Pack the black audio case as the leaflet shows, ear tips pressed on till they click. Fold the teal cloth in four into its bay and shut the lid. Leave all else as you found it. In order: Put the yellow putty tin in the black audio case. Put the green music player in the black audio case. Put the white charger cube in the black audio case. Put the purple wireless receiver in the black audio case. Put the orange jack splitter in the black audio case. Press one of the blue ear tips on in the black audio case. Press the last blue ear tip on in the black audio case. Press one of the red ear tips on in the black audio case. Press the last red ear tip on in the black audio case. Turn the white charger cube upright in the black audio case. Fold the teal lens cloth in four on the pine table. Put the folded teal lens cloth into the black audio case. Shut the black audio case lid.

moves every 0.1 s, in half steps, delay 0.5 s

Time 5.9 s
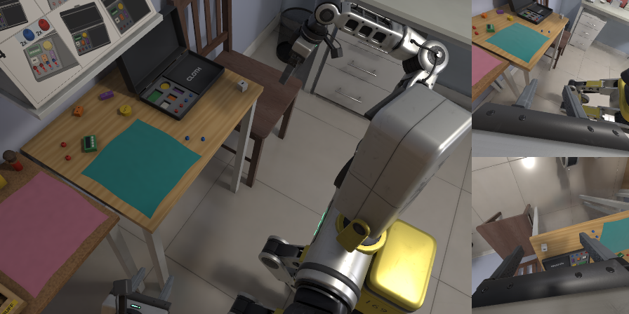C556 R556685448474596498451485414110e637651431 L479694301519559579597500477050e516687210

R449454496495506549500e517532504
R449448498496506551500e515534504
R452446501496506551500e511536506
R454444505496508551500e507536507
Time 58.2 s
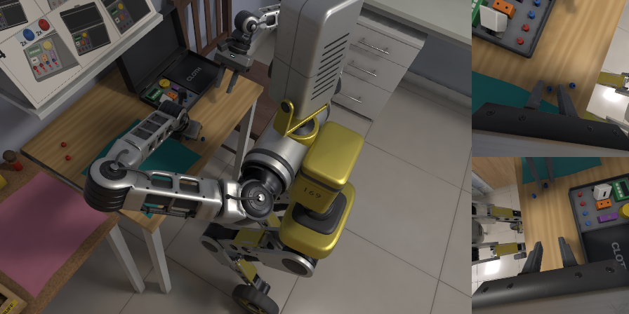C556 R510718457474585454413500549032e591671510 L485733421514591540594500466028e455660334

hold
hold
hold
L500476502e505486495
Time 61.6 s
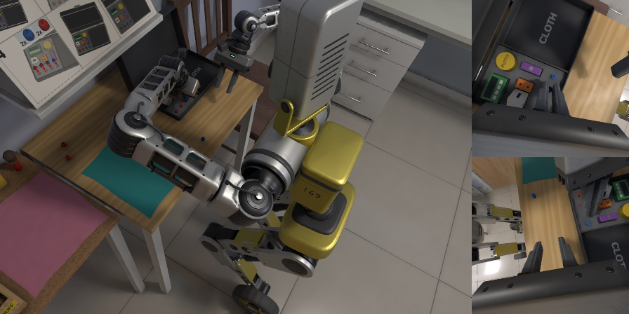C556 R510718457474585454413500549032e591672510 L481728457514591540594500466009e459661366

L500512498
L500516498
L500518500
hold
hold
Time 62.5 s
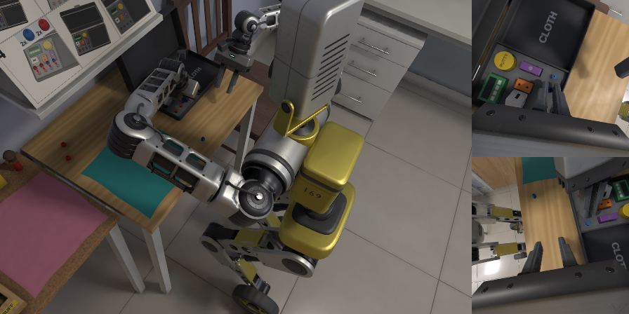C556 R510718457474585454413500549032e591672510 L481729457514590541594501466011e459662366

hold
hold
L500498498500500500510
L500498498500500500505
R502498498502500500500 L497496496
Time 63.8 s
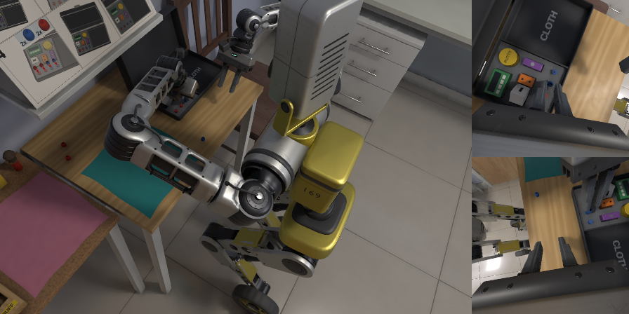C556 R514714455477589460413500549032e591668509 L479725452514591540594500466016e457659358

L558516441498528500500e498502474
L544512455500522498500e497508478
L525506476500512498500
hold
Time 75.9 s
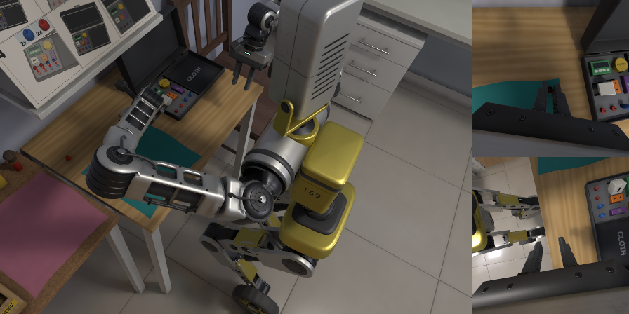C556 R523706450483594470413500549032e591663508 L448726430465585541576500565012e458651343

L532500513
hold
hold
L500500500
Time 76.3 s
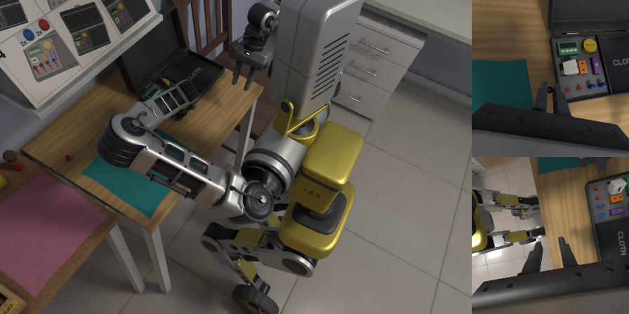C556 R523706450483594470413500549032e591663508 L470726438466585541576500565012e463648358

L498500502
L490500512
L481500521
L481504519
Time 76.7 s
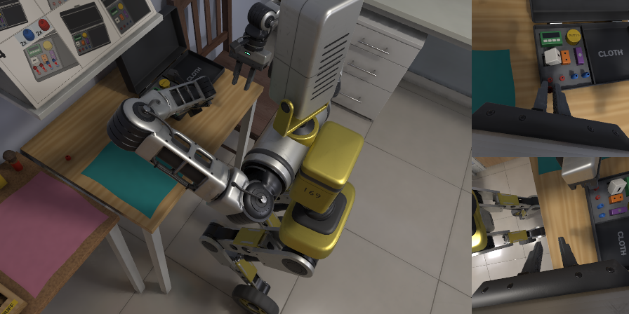C556 R523706450483594470413500549032e591663508 L476726441466585541576500565012e464647361

L488506514
L495504507
hold
hold
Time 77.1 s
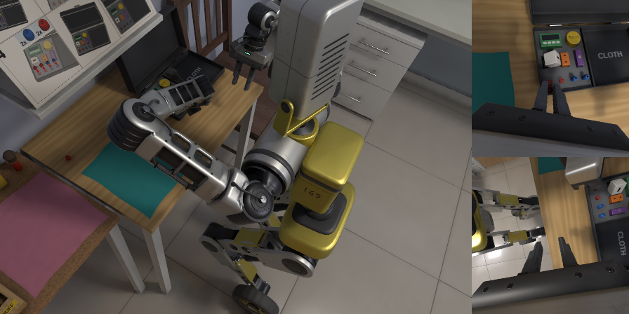C556 R523706450483594470413500549032e591663508 L474726443466585541576500565012e464648362

L498502500
L498506500
L498508498
L500508498
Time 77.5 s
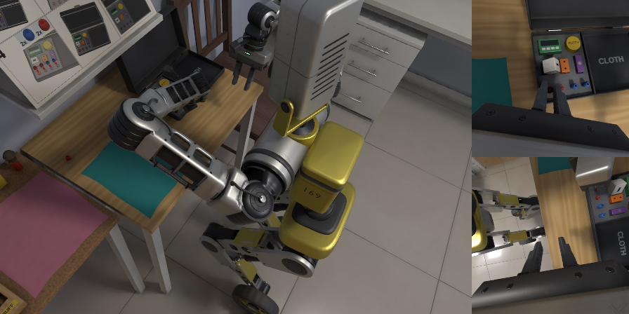C556 R523706450483594470413500549032e591663508 L472727445466585541576500565013e463649363

L500510500
L500512500
L498508500
hold
hold
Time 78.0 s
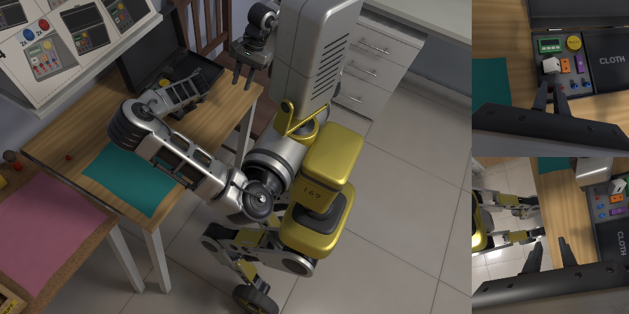C556 R523706450483594470413500549032e591663508 L472728445466585541576499565013e463650363

L498510498
R500500500 L498512498
L498516498
L498516498
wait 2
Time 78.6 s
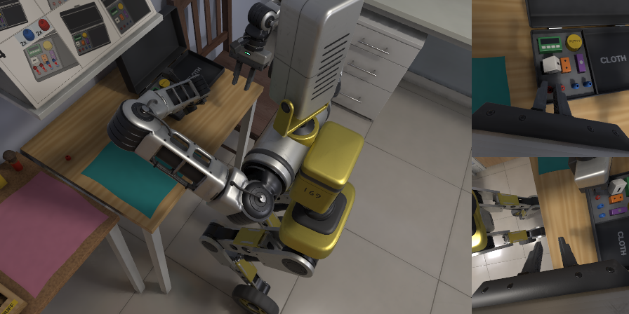C556 R523706450483594470413500549032e591663508 L472729445466584541576500565013e463651364

L498508498
L498500498e507492503
L498498498
hold
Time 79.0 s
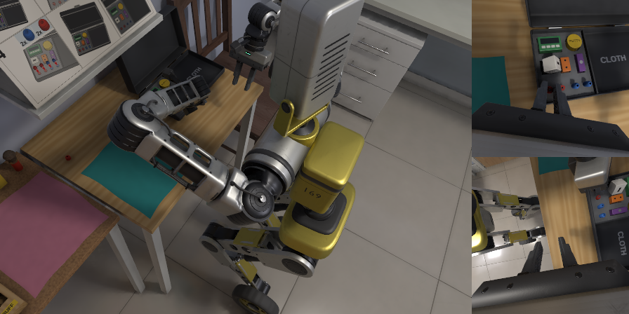C556 R523706450483594470413500549032e591663508 L472729445465584542576500564013e463651364

hold
L498496498498498500510
L498496500498498500505
L500498500500500502500
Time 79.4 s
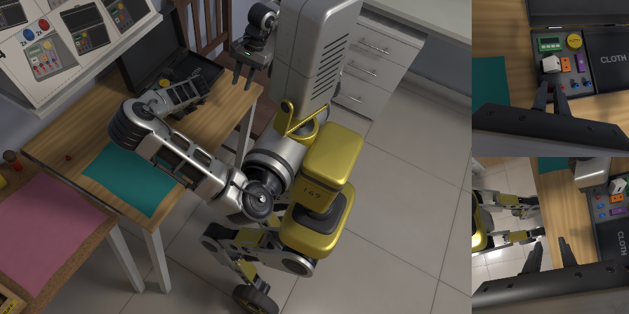C556 R523706450483594470413500549032e591663508 L472729445466585541577500564013e463650364

hold
R503500504502502500500 L500496500
R511500521506512497500 L498470500
R522500541509524495500 L491448495
R533500558511534492500 L462458475500494500500
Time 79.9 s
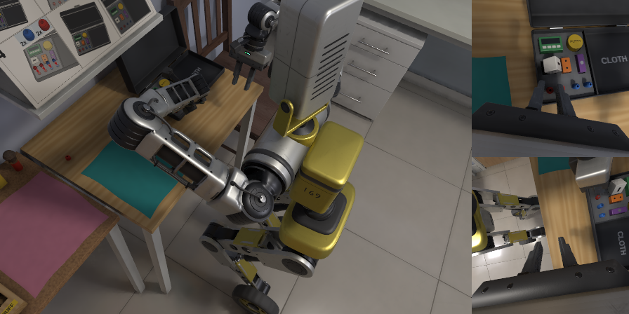C556 R523706450483594470413500549032e591663508 L472728445466585540576500565018e464650364

R536500565513540490500 L430482454500490500512
R531500556510534488500 L412502440500488498500e481506430
R523500543507526491500 L410510439500488500500
R512500525505514495500 L410512441500488500500
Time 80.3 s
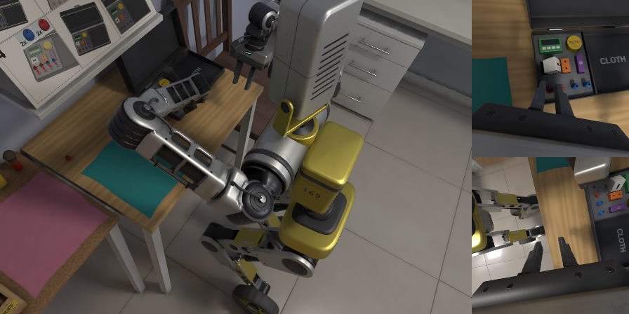C556 R524706453483595474416500555032e594665508 L471724445465585540576500565018e464647361

R505500507 L412514440500488500500
R500500500 L410514441500488500500
L410512441498488500500e494518448
L410512441498486500500e497516452
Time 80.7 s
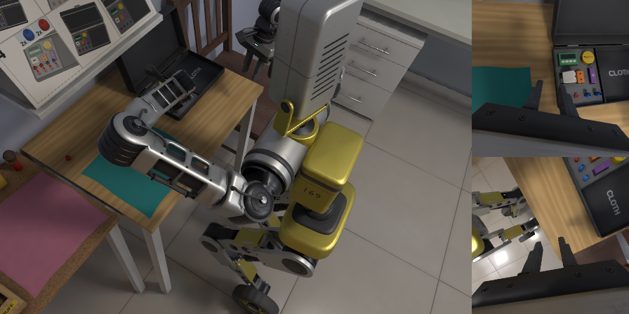C556 R531706466484598485433500574032e602671507 L456721434463585538571500570030e460648347

L410512441500486500500
L412514440500488500500e493538453
L412512440500488502500e494540458
L410512441500488502500e497530468
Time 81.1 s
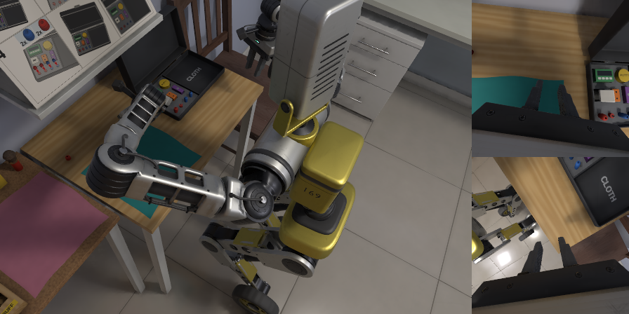C556 R532706468485598488436500577032e602672507 L437724421460585534565500576030e458653333

L415510444500488500500e499522478
L430510452500490500500e500516484
L446508464500492500500e499510492
L471504480
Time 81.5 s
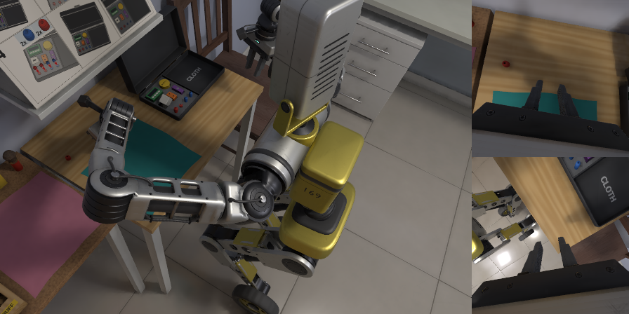C556 R532706468485598488436500577032e602671507 L417726408457585530557500582030e457660323

L491500493
hold
hold
L500516502
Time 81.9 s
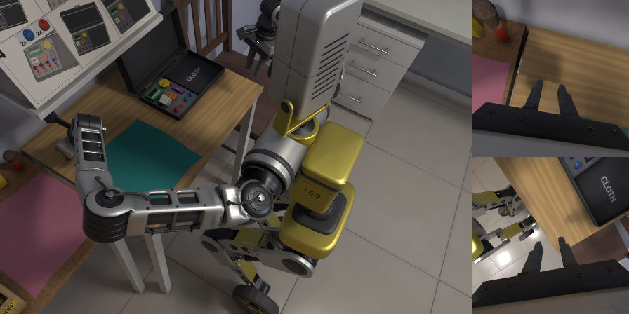C556 R532706468485598488436500577032e602671507 L400729397455585527550500586030e456664320

L500530502500500502500
L500524500
hold
hold
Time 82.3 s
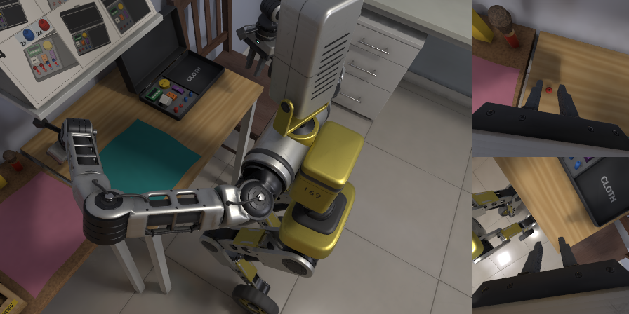C556 R532706468485598488436500577032e602671507 L398729395454585526549500587030e456664319

L500500500500500500476
hold
hold
hold
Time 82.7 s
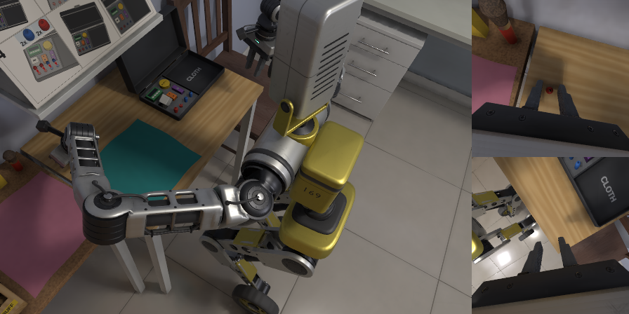C556 R532706468485598488436500577032e602671507 L398733395453585526549500587030e456666320

hold
hold
L504474501
L513450504
L543452518
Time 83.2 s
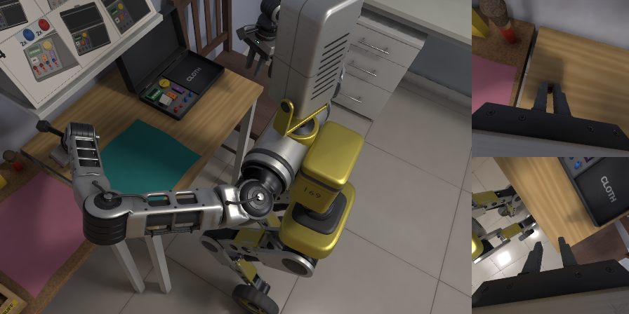C556 R532706468485598488436500577032e602671507 L398733395453585526549500587012e456666320

L575470529
L592476537e509468509
L599478538
L599482538
L599482540
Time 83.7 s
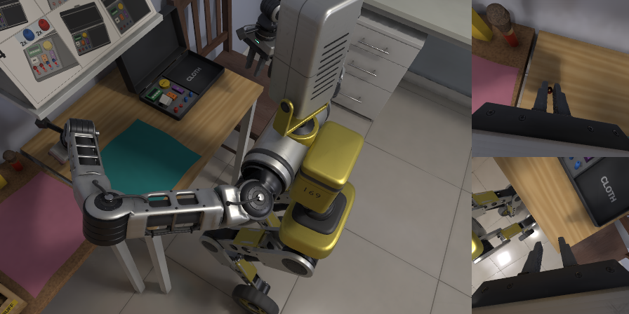C556 R532706468485598488436500577032e602671507 L400726396453584526549500587012e457662319

L599482540
L599484540e507464547
L598488544e509464559
L595494553e507470574
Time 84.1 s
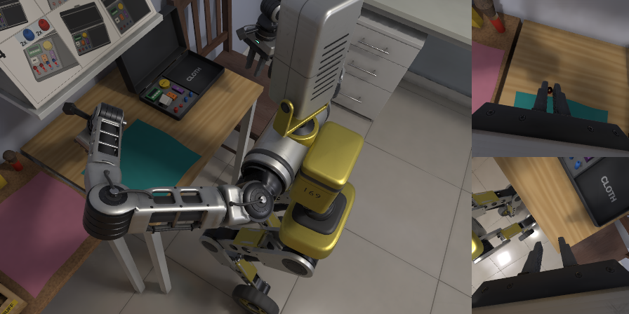C556 R532706468485598488436500577032e602672507 L420721404453584526549500587012e459656321

L586506562e507480590
L577516571e511490601
L574524576e516498605
L572524576e522504604
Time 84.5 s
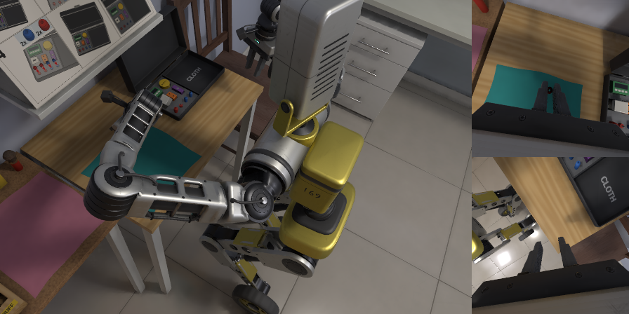C556 R532706468485598488436500577032e602671507 L442717413453584526549500587012e460649332

L570522576e527510601
L568524575e533514596
L558520562
L543514546
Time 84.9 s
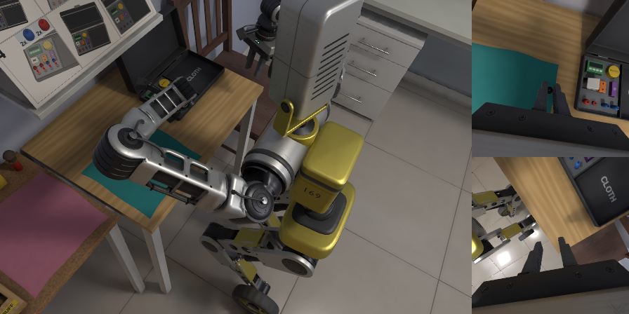C556 R532706468485598488436500577032e602672507 L461719427453585526549501587012e462646353

L524506525
hold
L500500500
hold
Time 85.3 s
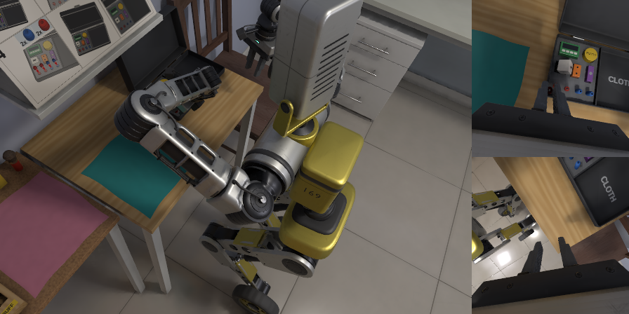C556 R532706468485598488436500577032e602671507 L476725443453585526549501587012e469649374

L496500501
L485500506
L474500514
L476504514
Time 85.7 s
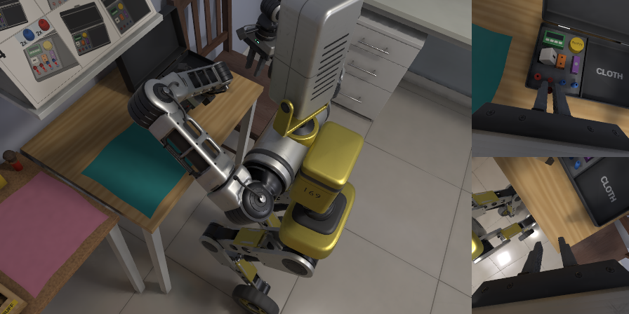C556 R532706468485598488436500577032e602672507 L480726448453585526549500587012e471650378

L483506509
hold
L498502500
hold
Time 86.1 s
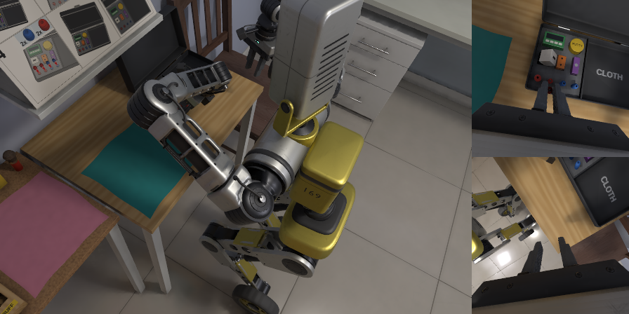C556 R532706468485598488436500577032e602672507 L478726449453585526549500587012e470651377

L500500500
hold
L500502500
L500506500
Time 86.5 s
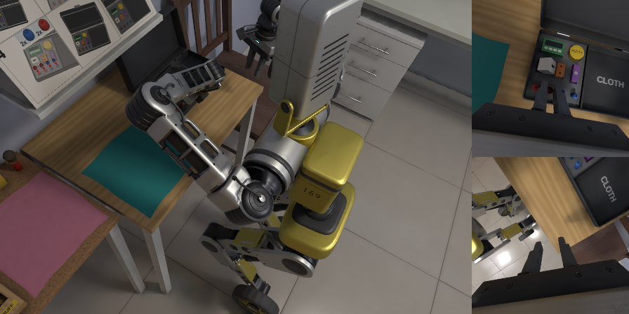C556 R532706468485598488436500577032e602672507 L475727450453585526549500587013e470652377

L500508500
L500508500
L500510500
L500510500
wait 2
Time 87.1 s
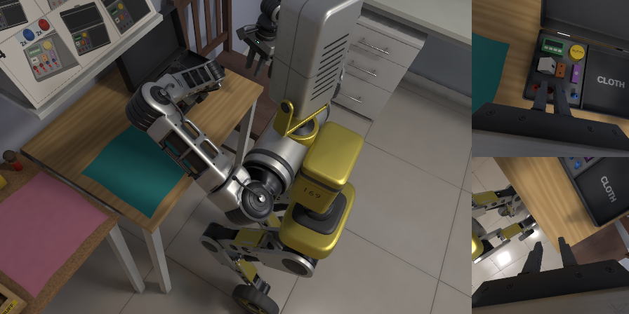C556 R532706468485598488436500577032e602672507 L475727450453585526549500587013e469652378

L500510500
L500512500
L500516500
L498516500
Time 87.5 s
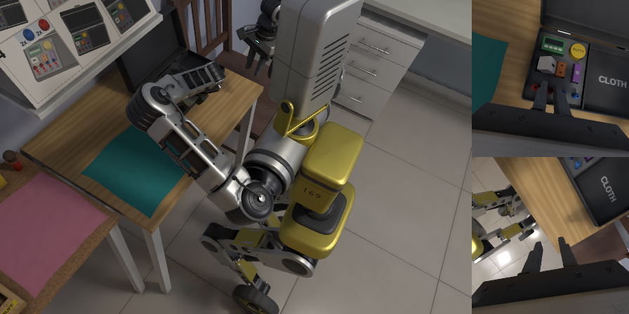C556 R532706468485598488436500577032e602672507 L475728451453584526549500587013e469653378

L498518500
hold
hold
L498508500
L500500500
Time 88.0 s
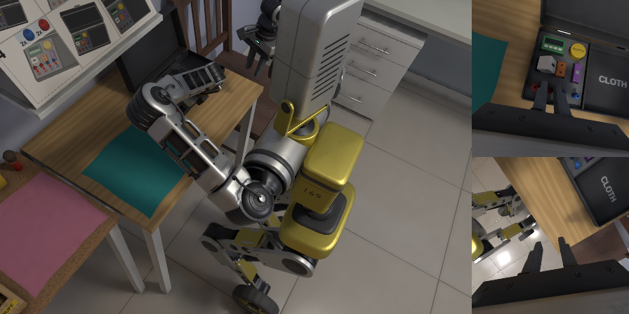C556 R533706468485598488436499577032e602672507 L475729451453584527549500587013e469653378

L500498500
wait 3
L500498500500500500510
L500498500500500500505
hold
